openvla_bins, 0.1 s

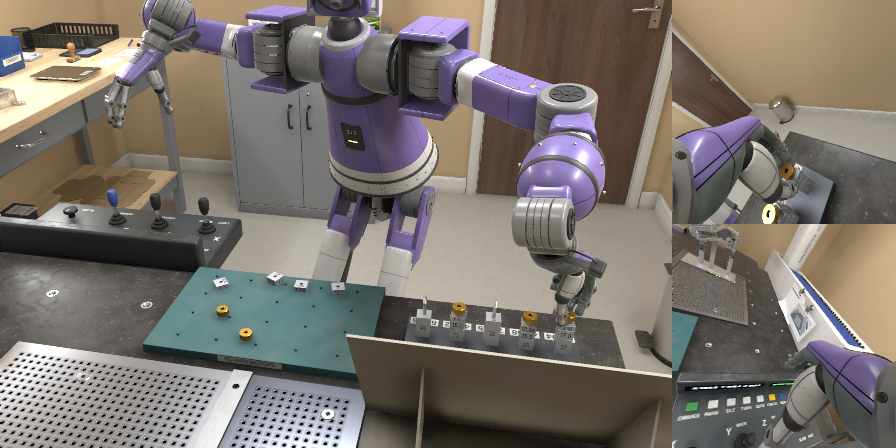R -403 -228 1294, 1 88 48, -73 34 -59, 96, tips 15 -12 123, 21 106 124, 4 106 125, -13 107 122. L 365 138 965, 2 88 48, -72 35 -60, 27, tips 15 -26 124, 23 -68 125, 6 -67 125, -10 -41 66. Camera 695, -1 -87 -48

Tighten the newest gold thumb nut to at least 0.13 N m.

128 128 128 128 128 128 255 128 128 128 128 128 128 128 128 128 128 128 128 128 128 128 128 128 128 72 128 128 128 128 128 128 128 128 128 128 128 128
